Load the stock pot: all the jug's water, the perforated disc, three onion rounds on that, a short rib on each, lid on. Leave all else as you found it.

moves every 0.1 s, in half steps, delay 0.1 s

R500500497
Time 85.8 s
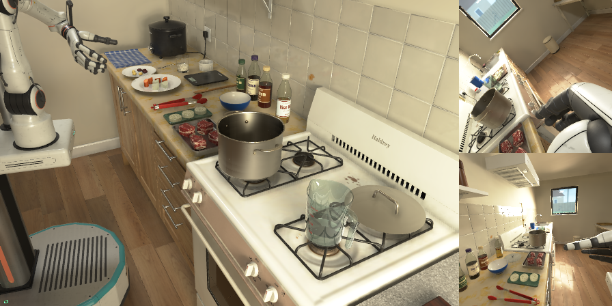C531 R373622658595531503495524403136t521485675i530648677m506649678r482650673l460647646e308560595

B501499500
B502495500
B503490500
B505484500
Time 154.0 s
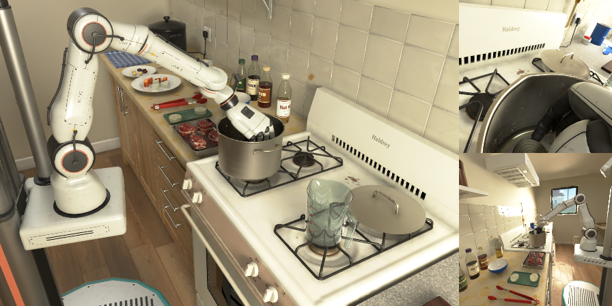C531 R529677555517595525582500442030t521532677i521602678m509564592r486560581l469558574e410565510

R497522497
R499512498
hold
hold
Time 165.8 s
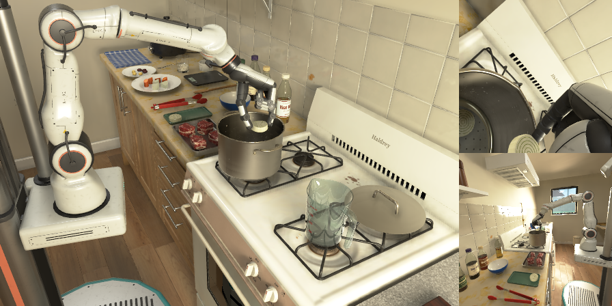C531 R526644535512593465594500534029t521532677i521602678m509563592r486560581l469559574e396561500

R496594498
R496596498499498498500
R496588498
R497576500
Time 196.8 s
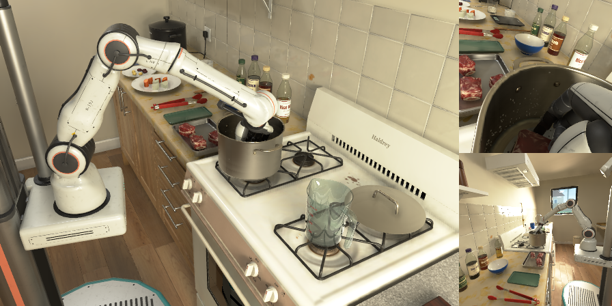C531 R509677548471595509531500595045t521521677i521612678m509562605r486557594l470556584e430573500

R499440498
R497418497
R499404498
R499396498
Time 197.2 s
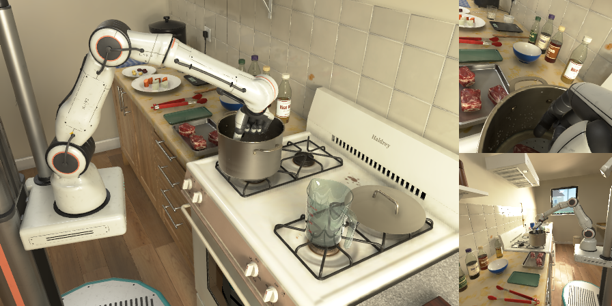C531 R509666548471595510531500595045t521521677i521612678m509562605r486557594l470556584e426570499

R492392506501504502500
R483396520501512502500
R468420543500524500500
R452458564498536501500
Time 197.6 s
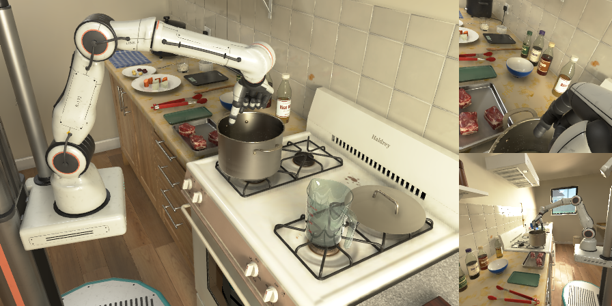C531 R508643550472595511535499593045t521521677i521612678m509562605r486557594l470556584e418566499

R442484577498546501500
R440492581500550500500
R441494576502546499500
R447496568502542499500
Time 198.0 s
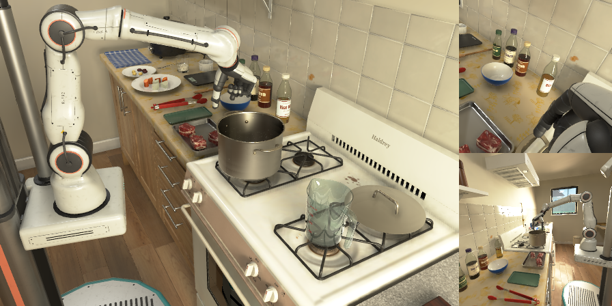C531 R497637567475595519563501577045t521521677i521612678m509562605r486557594l470556584e397561499

R453498563500538497500
R457500557499534498500
R459500550500532500500
R462502548502530499500
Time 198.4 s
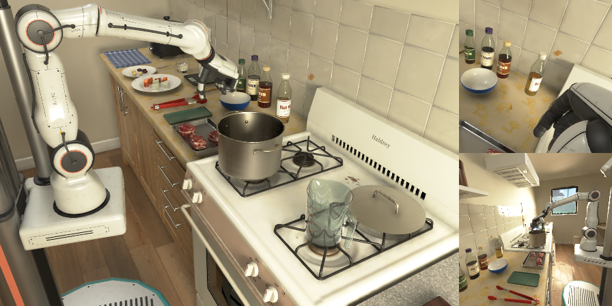C531 R486636583483595525585501553045t521521677i521612678m509562605r486557594l470556584e383560495

R463504546502530499500
R463508544500530500500
R464512541500528500500
R464514541500528500500
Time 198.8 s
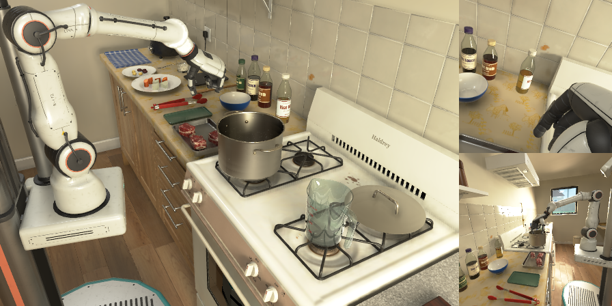C531 R478638593490595529595500533045t521521677i521612678m509562605r486557594l470556584e380560491

R461518541500530500500
R461522541500530500500
R461526541500530500500
R456536544500534500500
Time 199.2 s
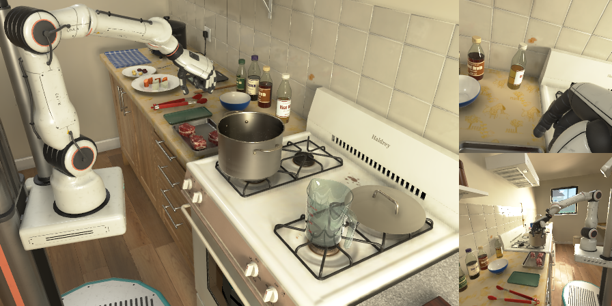C531 R470642603497595531599500511045t521521677i521612678m509562605r486557594l470556584e382560491

R447546549500538500500
R443556553500542500500
R440564556500546500500
R440568553500548500500
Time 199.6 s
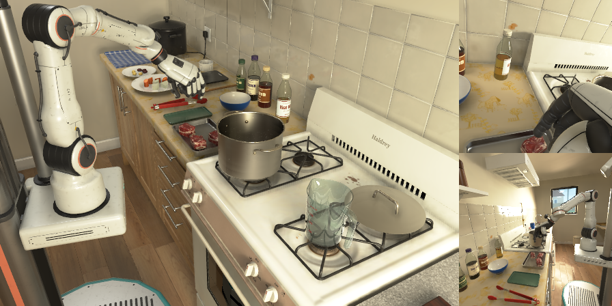C531 R459653615507595530598499480045t521521677i521612678m509562605r486557594l470556584e387560502

R449568542501544502500
R465564529501538502500
R480554517500530503500
R491542508500522503500
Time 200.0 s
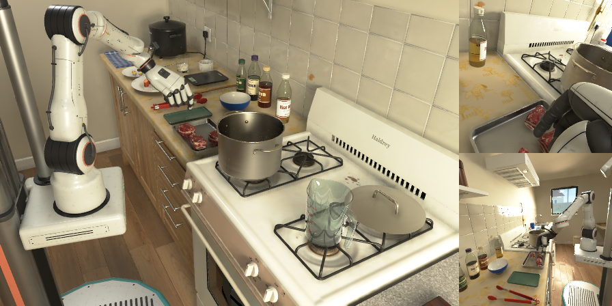C531 R449668624517595527587499450045t521521677i521612678m509562605r486557594l470556584e390565524

R497532500501516502500
R500520497501510502500
hold
hold
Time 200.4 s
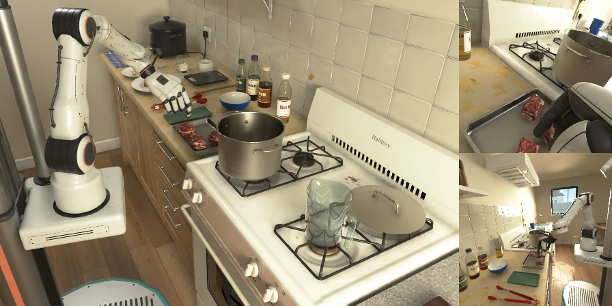C531 R449674624519595525581500441045t521521677i521612678m509562605r486557594l470556584e391568532

hold
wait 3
R502498499
hold
R500498497
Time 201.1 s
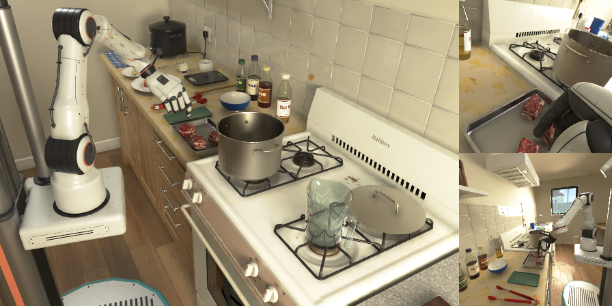C531 R449674624518595525581500441045t521521677i521612678m509562605r486557594l470556584e391568532

hold
R502500496t500499500i500501500
R512512490500502500500
R523528484
R529538481500502500500
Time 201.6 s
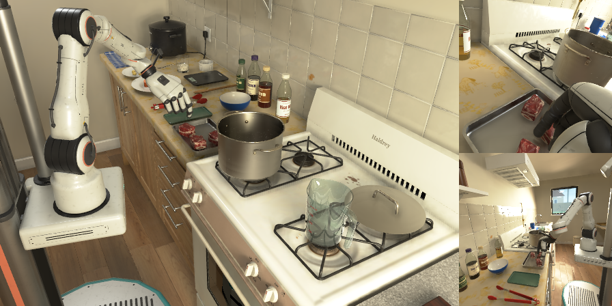C531 R450675624518595525581500441046t521520677i521613678m509562605r486557594l470556584e392568532

R526540481500504500500
R518540487
R511540491
R503538495
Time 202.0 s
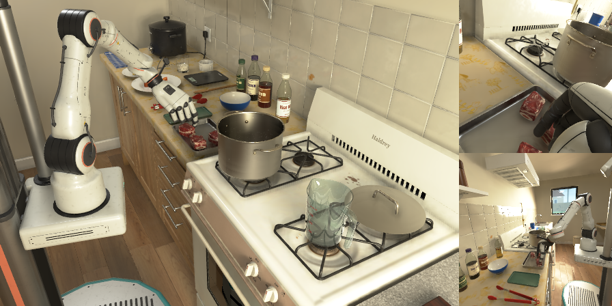C531 R456684620518595525579500439046t521520677i521613678m509562605r486557594l470556584e394570535

R500536497
R500532497
R500528497
R500514497
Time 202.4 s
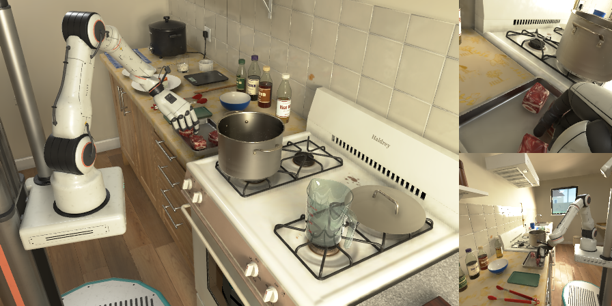C531 R456693620519595525579500439046t521520677i521613678m509562605r486557594l470556584e395572539

R499504498
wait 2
Rt500504500i500497500
Rt500509500i500492500
Rt500513500i500488500
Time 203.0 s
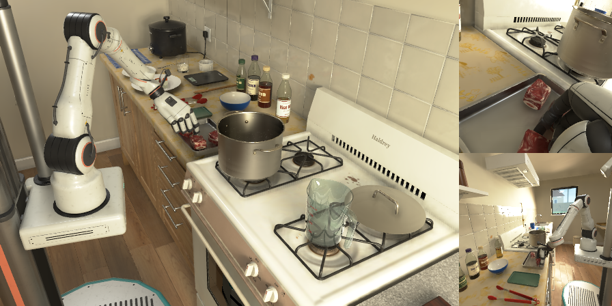C531 R456695620519595525579500439045t521520677i521612678m509562605r486557594l470556584e396573540

Rt500512500i500488500
Rt500511500i500488500
Rt500502500i500487500
Rt501504499i501494499
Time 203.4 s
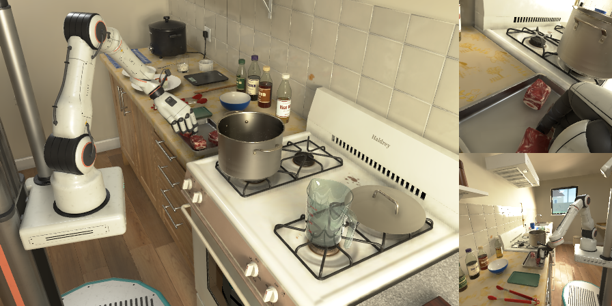C531 R456695620519595525579500439031t521530677i521603678m509561605r486557594l470556584e396573540

Rt501511498i502490498m500500497r500500497l500500497
Rt501517497i502487497m500500495r500500496l501500496
Rr500500496l501501496
Rm500500495r500500496l501501496
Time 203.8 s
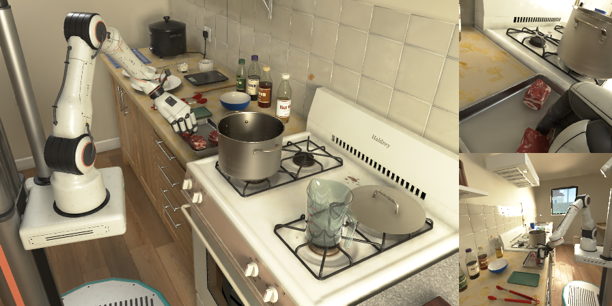C531 R456695620519595525579500439025t521533677i522598678m509562602r486557591l470556582e396573540

Rt501511498m500500496r500500496
R500494497m500500496r500501496l501501497
R500478497m500500496r500501496l500501497
R499456498m500500496r500501496l500501497
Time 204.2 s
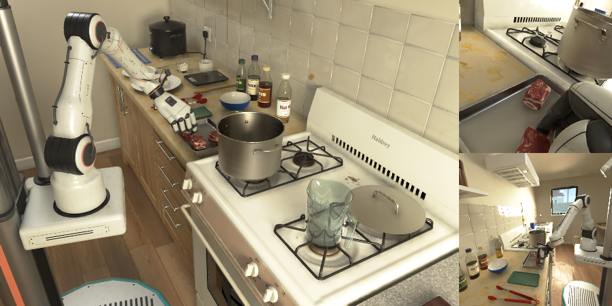C531 R456694620519595525579500439023t521535676i522597678m509562596r486557586l470557578e396572540

R499432498497500497500m500500496r500501496l500501497
R500412497495500494500m500501496l500501497
R509400492492500491500r499502498l500501498
R523392484488500486500m500502498r499502498
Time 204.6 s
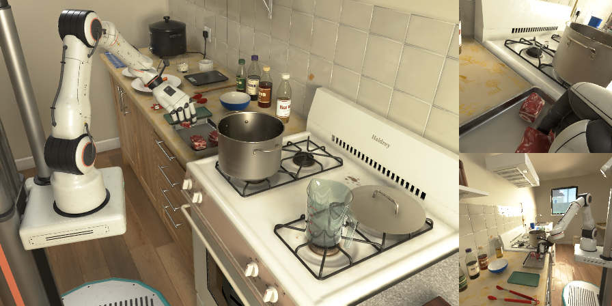C531 R456681620521595523579497439023t521535676i522597678m509562591r486558581l469558573e394569534

R542396473487498482500
R556406461487498482500r500502499
R567412455487500482500
R571414451487500482500t501511498
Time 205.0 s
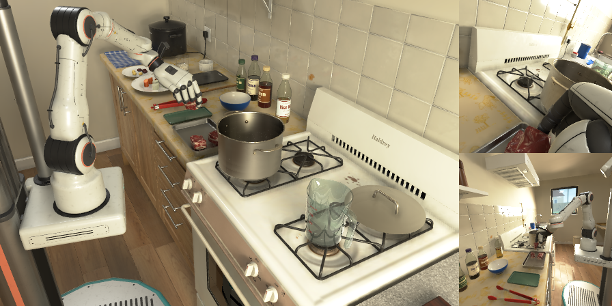C531 R463661615530594516579485441023t521535676i522596678m509564589r486560580l469559572e393566527

R574420448489500483500
R575426443490500485500
R580440433
R583452425499500498500
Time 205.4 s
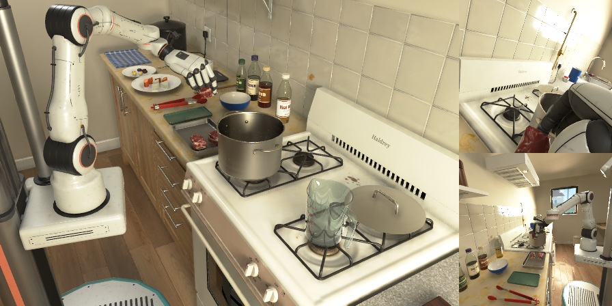C531 R482641602541591508577470444023t521536676i522596678m509564589r486561580l469559572e393563519

R587468417504500505500
R590480412508500509500
R589494407510500512500
R586500407513498515500
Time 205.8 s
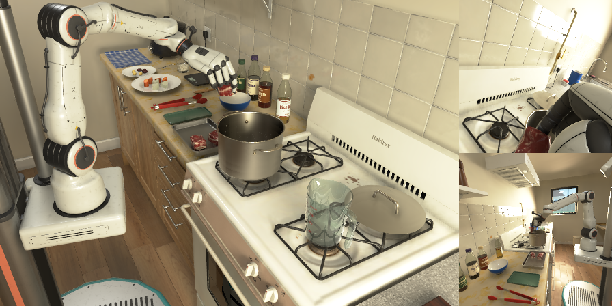C531 R501634585537592510579474444023t521536676i522596678m509564589r486561580l469559572e393561509

R584502407514498517500
R582500411514500514500
R571500423513500513500
R558500436509500511500
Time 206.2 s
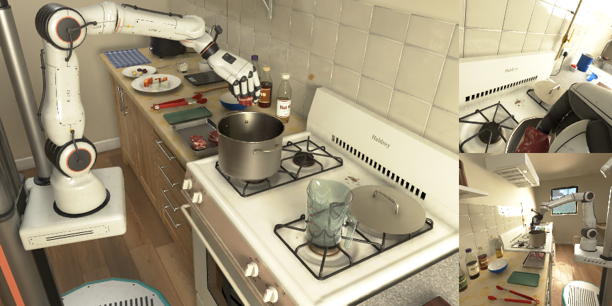C531 R516635568526595518582489443023t521536676i522596678m509564589r486561580l469559572e394561503

R542498454505502506500
R528500468504502505500
R513500484
R502498493
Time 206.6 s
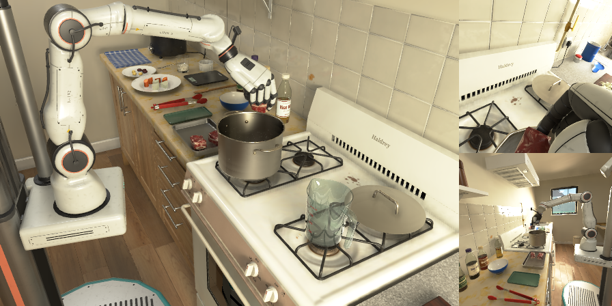C531 R528636556517595525582500443023t521536676i522596678m509564589r486561580l469559572e398561503

hold
hold
hold
hold
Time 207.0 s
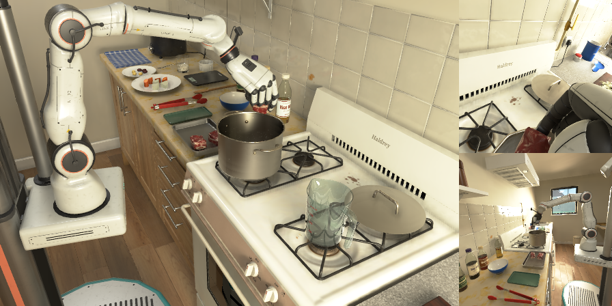C531 R529636555517595525582500443023t521536676i522596678m509564589r486561580l469559572e398561503

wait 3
R497516500
R497536497
R497558497
R499570498
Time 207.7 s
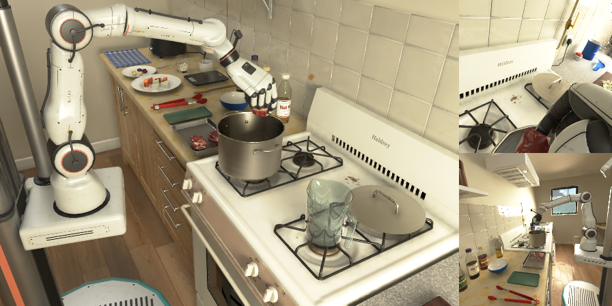C531 R528640555518595525582500443023t521536676i522596678m509564589r486561580l469559572e399561504

R499580498502500499500
R497582497
R497578497
R497574497
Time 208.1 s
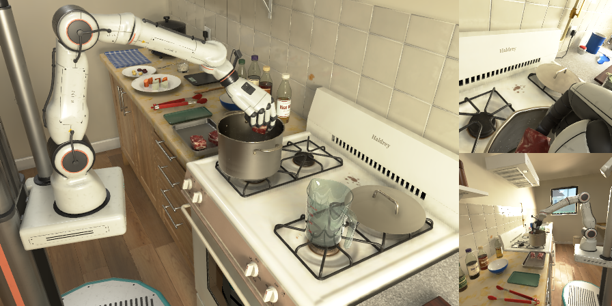C531 R529655555518595525582500443023t521536676i522596678m509564589r486561580l469559572e403562506

R499562498
R499550498
R497536497
R497528497
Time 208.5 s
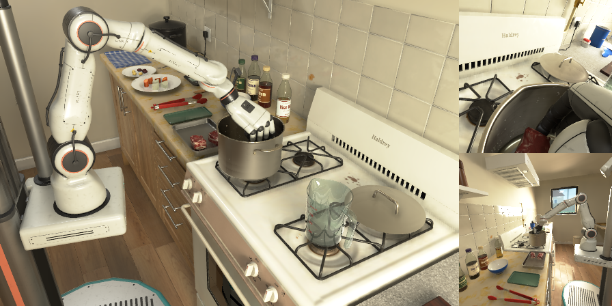C531 R529670556518595525582500443023t521536676i522596678m509564589r486561580l469559572e408564509

R499514498
hold
hold
hold
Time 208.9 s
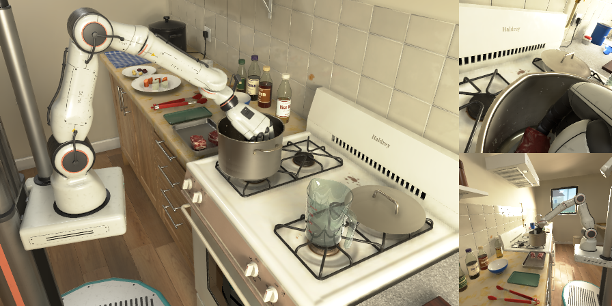C531 R529676556518595525582500443023t521536676i522596678m509564589r486561580l469559572e410565510

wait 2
R497502497
R497506497
R497508497
R500508497
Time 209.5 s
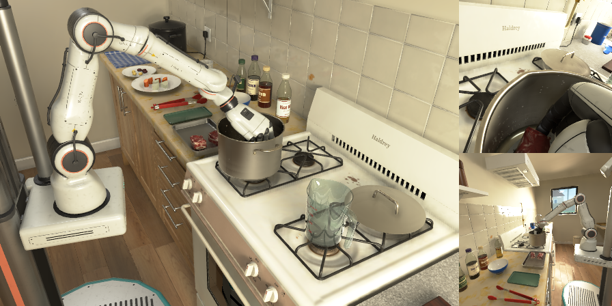C531 R529677555518595525582500443023t521536676i522596678m509564589r486561580l469559572e410565510

R500510497
R499496498i501490498
R496492498
hold
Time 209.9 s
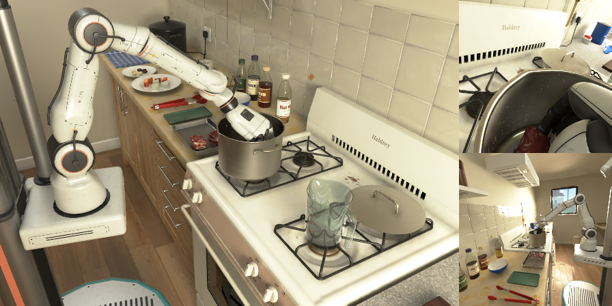C531 R529677555518595525582500443022t522536676i522596678m509564589r486561580l469559572e410565510

hold
hold
hold
R499498498t500508498i501492498m500500501
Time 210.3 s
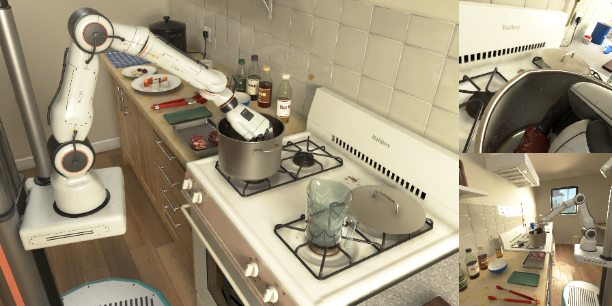C531 R528677555518595525582500443022t522536676i522596678m509564589r486561580l469559572e410565510

Rt500498500i500502500m500499506r500499502l500500503
Rt500486500i500514500m500499508r500497509l502496506
Rt500483500i500518500m500497512r500496512l501497510
Rt500485500i500516500m500499511r500498509l501498508
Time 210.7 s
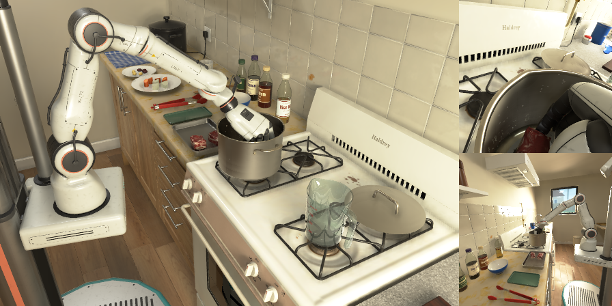C531 R529677555518595525582500443035t521527677i521605678m509563596r486558586l470556577e410565510

Rt500492500i500507500r500499506
Rt500498500l500500502
Ri500499500
Rl500500501
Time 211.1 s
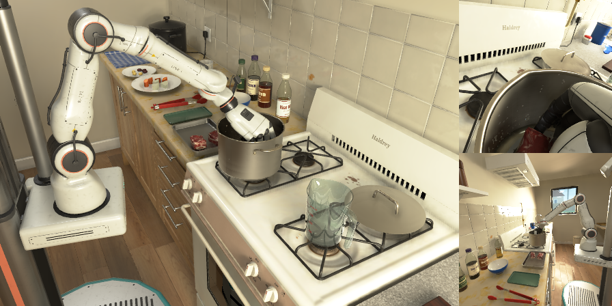C531 R529677555518595525582500443051t521516677i521616678m509562605r486557594l470556584e410565510

hold
hold
hold
R499488498
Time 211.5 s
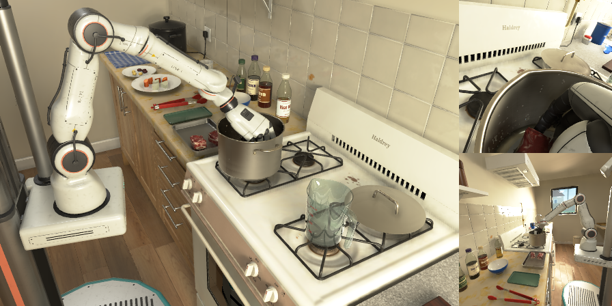C531 R529677555518595525582500443051t521517677i521616678m509562605r486557594l469556584e410565510

R499468498
R499444498
R499420498
R499402498
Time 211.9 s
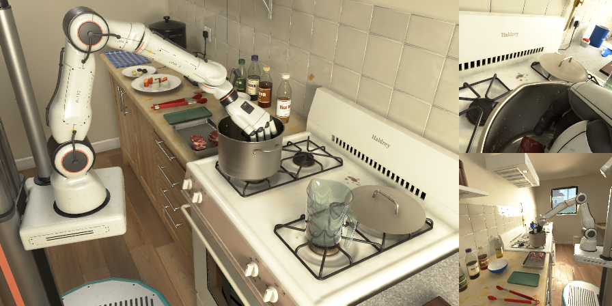C531 R529669555518595525582500443051t521517677i521616678m509562605r486557594l469556584e407564508

R499390498
R494392502498494501500
R484398508496482498500
R470422517494472492500
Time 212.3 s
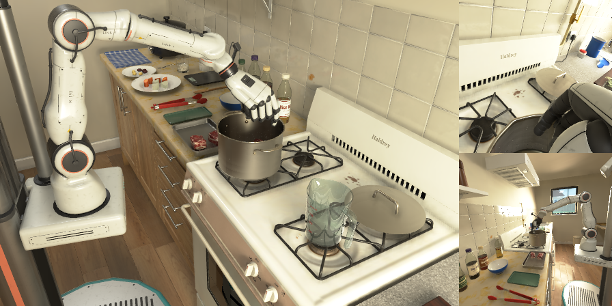C531 R528646556518595525584499445051t521517677i521616678m509562605r486557594l469556584e400562504

R458454525491462489500
R451482528488454489500
R450494531488452489500
R449496532490452488500
